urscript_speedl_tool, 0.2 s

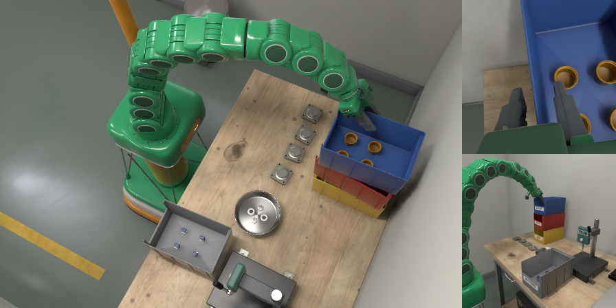R 301 1181 601, 57 76 -31, -44 -4 -90, 33. Camera 2417, -7 91 40, 100 8 0

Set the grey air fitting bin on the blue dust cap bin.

speedl(in_tool([0.000, 0.000, -0.062, 0.00, 0.00, 0.00]), a=5)
rq_move(146)
